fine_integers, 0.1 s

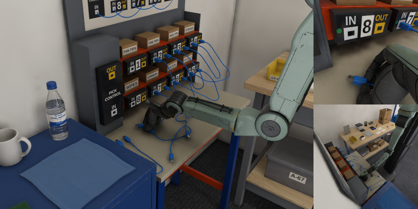R 636 107 -2, 32 35 -88, 74 -67 0, 1, tips 24 41 129, 25 68 131, 8 54 76, -14 51 68. Base. Camera -176 830 714, 63 -61 -48, -69 -72 2
63596,10701,-225,-26268,-11611,-6556,59,2359,4125,12855,2497,6835,13091,825,5353,7607,-1386,5127,6776,0,0,0

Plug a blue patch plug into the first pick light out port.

63599,10703,-234,-26268,-11611,-6555,0,2532,6114,11750,2813,4840,11904,826,5353,7595,-1384,5161,6790,1,0,0
